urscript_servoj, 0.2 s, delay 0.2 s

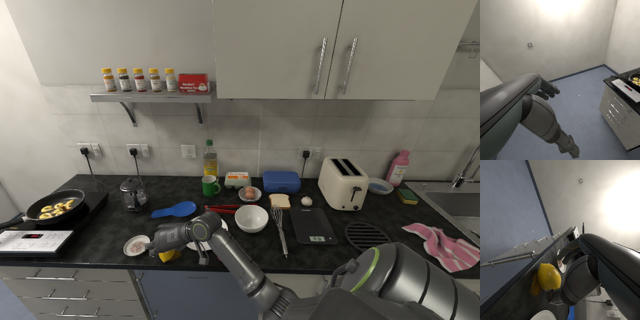R joints 17 12 106 34 -71 -62, 681 -224 980, 55 -13 -82, 42 90 14, 68, tips 18 12 148, 28 99 149, 7 98 149, -12 48 79, -25 46 71. L joints 33 128 135 100 -71 105, 436 416 1477, 29 -25 -92, -68 -73 -1, 114, tips 18 13 147, 25 -124 148, 5 -124 149, -15 -125 145, -33 -123 122. Torso joints 875. Camera 120 -61 1632, 64 -61 -47, -69 -73 0
servoj([0.3027, 0.2111, 1.8582, 0.5994, -1.2314, -1.0838]) # right
rq_move(102) # right
set_thumb([0.018, 0.012, 0.148]) # right
set_index([0.028, 0.099, 0.149]) # right
set_middle([0.007, 0.098, 0.149]) # right
set_ring([-0.012, 0.048, 0.079]) # right
set_little([-0.025, 0.046, 0.071]) # right
servoj([0.5816, 2.2308, 2.3492, 1.7388, -1.2430, 1.8289]) # left
rq_move(0) # left
set_thumb([0.018, 0.013, 0.147]) # left
set_index([0.025, -0.124, 0.148]) # left
set_middle([0.005, -0.124, 0.149]) # left
set_ring([-0.015, -0.125, 0.145]) # left
set_little([-0.033, -0.123, 0.122]) # left
set_torso([0.875])

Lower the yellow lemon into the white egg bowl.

servoj([0.3128, 0.2074, 1.7239, 0.6290, -1.1222, -1.1618]) # right
rq_move(107) # right
set_thumb([0.018, 0.014, 0.148]) # right
set_index([0.028, 0.098, 0.149]) # right
set_middle([0.008, 0.098, 0.149]) # right
set_little([-0.025, 0.047, 0.071]) # right
servoj([0.5847, 2.2283, 2.3498, 1.7390, -1.2467, 1.8292]) # left
